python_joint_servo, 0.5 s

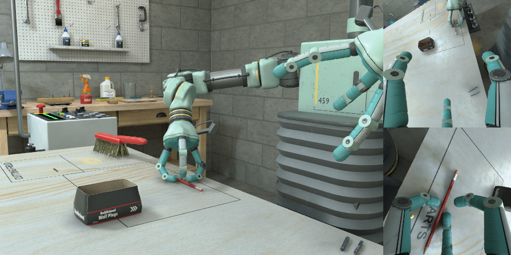R joints 79 47 -87 109 -118 63 -133, 532 -113 10, 28 49 -83, 96 -7 28, 30, tips 0 -23 133, 20 11 132, -20 11 133. L joints 74 59 -46 89 -95 101 -163, 535 271 215, 20 -73 -65, -96 -28 1, 142, tips 0 82 147, 71 -41 147, -71 -41 147. Torso joints 311. Camera 1007 622 265, -56 -82 -14, -83 56 0
right.servo_j([1.372, 0.813, -1.515, 1.910, -2.065, 1.093, -2.330])
right.gripper.move(0.030)
right.move_thumb(0.000, -0.023, 0.133)
right.move_index(0.020, 0.011, 0.132)
right.move_middle(-0.020, 0.011, 0.133)
left.servo_j([1.294, 1.024, -0.807, 1.550, -1.664, 1.762, -2.842])
left.gripper.move(0.142)
left.move_thumb(0.000, 0.082, 0.147)
left.move_index(0.071, -0.041, 0.147)
left.move_middle(-0.071, -0.041, 0.147)
torso.move(0.311)

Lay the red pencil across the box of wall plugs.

right.servo_j([1.367, 0.812, -1.518, 1.907, -2.071, 1.088, -2.328])
right.gripper.move(0.020)
right.move_thumb(0.000, -0.018, 0.133)
right.move_index(0.016, 0.009, 0.132)
right.move_middle(-0.016, 0.009, 0.133)
left.servo_j([1.294, 1.022, -0.808, 1.546, -1.665, 1.763, -2.844])
